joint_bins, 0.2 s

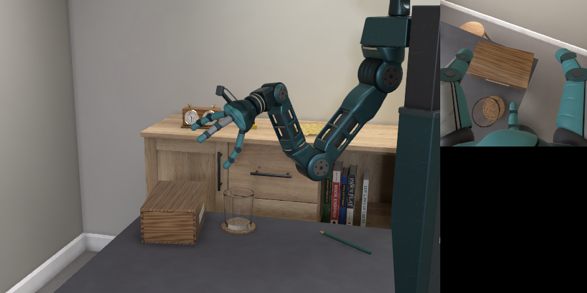R joints -70 34 122 24 -82 127, 249 542 220, 39 66 -64, 58 -72 -38, 148, tips 0 -82 153, 72 42 152, -72 42 152. Torso joints 488. Camera -918 1480 596, 74 -62 -25, -64 -77 0

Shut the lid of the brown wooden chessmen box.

129 142 143 128 101 139 255 128 125 127 128 128 128 128 128 128 128
